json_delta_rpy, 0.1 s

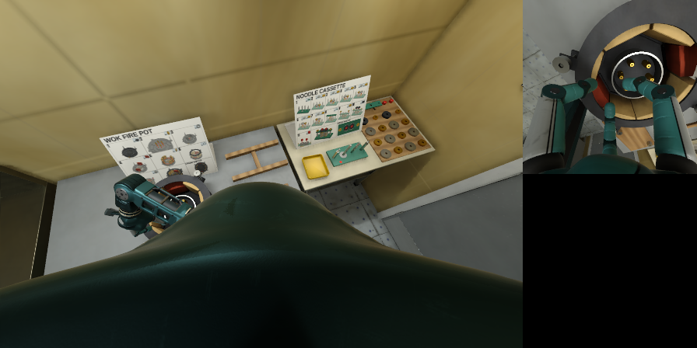R 223 407 182, 1 0 -100, 79 -61 1, 44, tips 0 -30 152, 27 15 152, -26 15 152. Base. Camera 90 -1 911, 41 -1 -91, -2 -100 0

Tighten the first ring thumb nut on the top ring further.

{"arm": {"position": {"x": -17.7, "y": 9.8, "z": -3.2}, "rotation": {"roll": 0.0, "pitch": 0.0, "yaw": 7.0}}}
